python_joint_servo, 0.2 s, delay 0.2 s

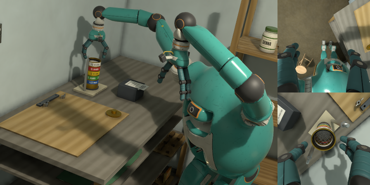R joints 77 127 -79 66 122 -85 -29, 254 -747 999, -1 -1 -100, 98 -21 0, 86, tips 0 -52 146, 12 51 147, -12 51 147. L joints 140 60 -67 90 -57 115 -18, 423 121 1205, 0 0 -100, 0 -100 0, 126, tips 0 75 145, 12 -74 147, -12 -74 147. Torso joints 410. Base. Camera 1378 1222 1774, -55 -74 -39, -83 53 15
right.servo_j([1.337, 2.220, -1.371, 1.153, 2.125, -1.482, -0.501])
right.gripper.move(0.086)
right.move_thumb(0.000, -0.052, 0.146)
right.move_index(0.012, 0.051, 0.147)
right.move_middle(-0.012, 0.051, 0.147)
left.servo_j([2.446, 1.047, -1.162, 1.570, -0.993, 2.008, -0.319])
left.gripper.move(0.126)
left.move_thumb(0.000, 0.075, 0.145)
left.move_index(0.012, -0.074, 0.147)
left.move_middle(-0.012, -0.074, 0.147)
torso.move(0.410)
base.move(0.000, 0.000, 0.000)

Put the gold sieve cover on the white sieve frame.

right.servo_j([1.329, 2.257, -1.230, 1.169, 2.083, -1.600, -0.452])
right.gripper.move(0.056)
right.move_thumb(0.000, -0.039, 0.146)
right.move_index(0.012, 0.033, 0.147)
right.move_middle(-0.012, 0.033, 0.147)
left.servo_j([2.446, 1.048, -1.162, 1.570, -0.993, 2.008, -0.319])
